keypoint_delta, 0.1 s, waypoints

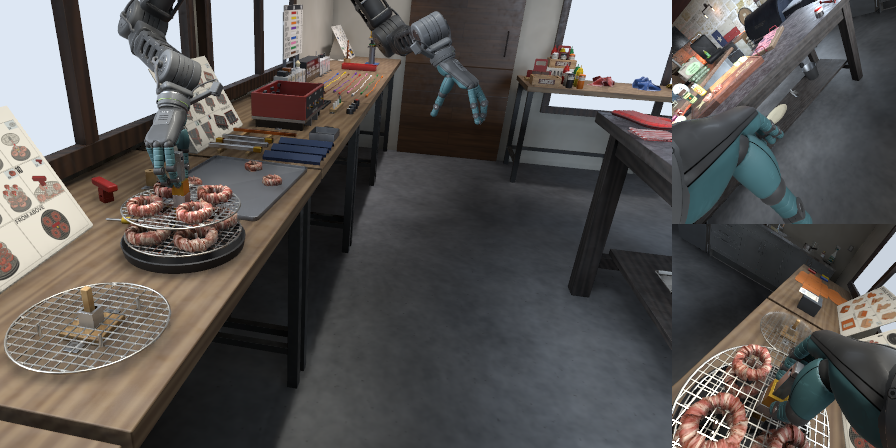R -303 353 964, 11 99 -2, -20 0 -98, 28, tips 15 25 124, 23 67 125, 6 68 125, -10 43 55. L 320 266 1280, 0 100 0, -86 0 52, 96, tips 15 12 123, 21 -106 124, 4 -106 125, -13 -107 122. Base. Camera 1368, 2 42 91, 100 -5 0

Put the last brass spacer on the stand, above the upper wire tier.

R475481492505500516498500483t500491500i500510500m500509500r500499506 L499499500 B500501500
